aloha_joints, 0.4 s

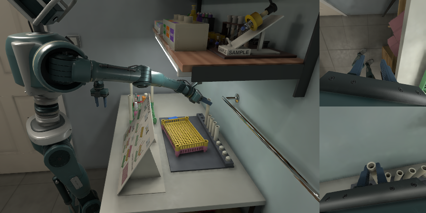R joints 77 8 -119 25 42 -40 -87, 776 -291 176, 75 -43 -50, -50 -87 0, 19. L joints 32 62 -64 117 -125 78 98, 331 270 62, 0 0 -100, 70 -71 0, 46. Torso joints 502. Base. Camera -89 -990 670, 53 73 -44, 81 -59 0
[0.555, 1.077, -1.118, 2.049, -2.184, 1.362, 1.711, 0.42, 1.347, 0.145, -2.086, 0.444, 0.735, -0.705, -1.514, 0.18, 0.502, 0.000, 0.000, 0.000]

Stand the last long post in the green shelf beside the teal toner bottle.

[0.554, 1.078, -1.118, 2.047, -2.184, 1.359, 1.709, 0.42, 1.452, 0.176, -2.114, 0.698, 0.643, -0.941, -1.328, 0.00, 0.502, 0.000, 0.000, 0.000]
